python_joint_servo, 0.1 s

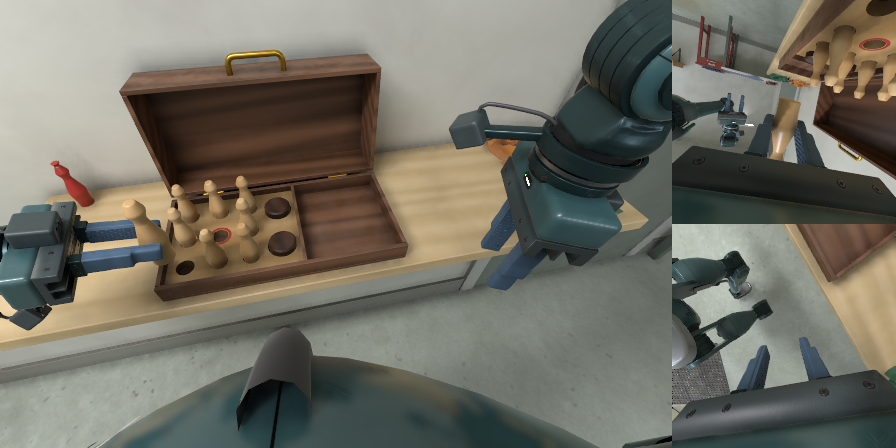R joints 75 63 -52 141 105 -106 7, 280 -213 1040, 2 8 -100, 95 -32 -1, 42. L joints 59 87 -77 124 163 -37 86, 373 179 1025, 24 -94 -24, 97 24 0, 30. Torso joints 390. Base. Head -8 48. Camera 108 -11 1316, 66 -9 -74, -14 -99 0
right.servo_j([1.303, 1.107, -0.899, 2.467, 1.839, -1.849, 0.129])
right.gripper.move(0.042)
left.servo_j([1.030, 1.521, -1.340, 2.164, 2.853, -0.641, 1.497])
left.gripper.move(0.030)
torso.move(0.390)
base.move(0.000, 0.000, 0.000)
head.move(-0.139, 0.836)

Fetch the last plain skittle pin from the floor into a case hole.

right.servo_j([1.301, 1.113, -0.896, 2.470, 1.839, -1.845, 0.125])
left.servo_j([1.031, 1.520, -1.339, 2.166, 2.849, -0.638, 1.502])
left.gripper.move(0.023)
base.move(0.011, 0.008, 0.054)
head.move(-0.141, 0.835)
